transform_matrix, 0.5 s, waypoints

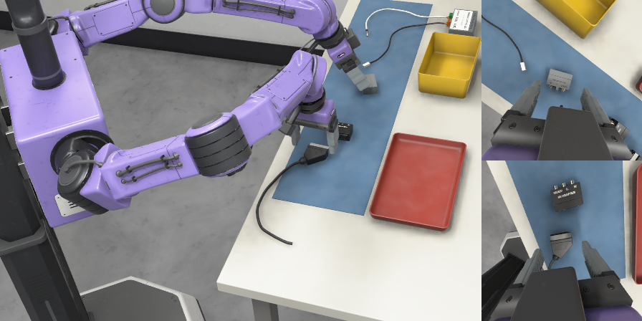R 552 -158 50, 9 9 -99, 72 -69 0, 76. L 742 19 54, 46 -10 -88, -22 -98 0, 80. Camera 89 -1322 1168, 18 71 -68, 94 -33 -10
right matrix: 0.688 0.720 0.094 0.552 0.714 -0.694 0.091 -0.158 0.131 0.004 -0.991 0.050; gripper: 0.076
left matrix: 0.860 -0.215 0.464 0.742 -0.189 -0.977 -0.102 0.019 0.475 0.000 -0.880 0.054; gripper: 0.080

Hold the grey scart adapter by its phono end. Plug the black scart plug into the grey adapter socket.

right matrix: 0.689 0.720 0.085 0.552 0.714 -0.694 0.088 -0.158 0.123 0.000 -0.992 0.016
left matrix: 0.826 -0.316 0.467 0.752 -0.276 -0.949 -0.153 0.025 0.491 -0.003 -0.871 0.020
